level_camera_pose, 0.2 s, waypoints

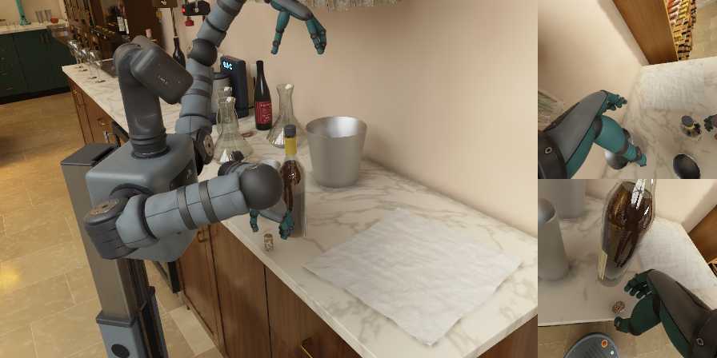R -37 645 1002, -14 96 24, 99 12 11, 53, tips 15 13 124, 21 81 126, 4 80 125, -12 81 122, -27 82 109. L 59 227 1172, 0 100 0, -97 0 23, 96, tips 15 12 123, 21 -106 124, 4 -106 125, -13 -107 122, -28 -104 102. Camera 716, -3 45 89, 100 6 0
R491661501486596524599512511053t500500500i500500500m500500500r500500500l500500500 L515557543500600500403500523096t500500500i500500500m500500500r500500500l500500500

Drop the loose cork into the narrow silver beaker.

R491665501486596524599512511045t500504500i500495500m500495500r500495500l500495500
